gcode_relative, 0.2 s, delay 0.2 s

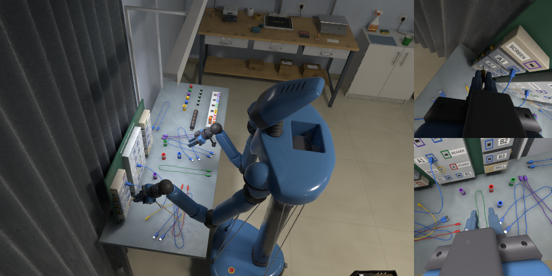R 467 -308 250, 71 0 -71, 0 -100 0, 26. L 667 184 295, 73 -3 -68, 29 -89 35, 11. Base. Camera 240 1045 1686, 6 -70 -71, -99 -14 5

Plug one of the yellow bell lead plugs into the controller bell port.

T2 G91 G1 X-29.6 Y-31.0 Z42.9 A-1.6 B-4.0 C-10.1 S0.0
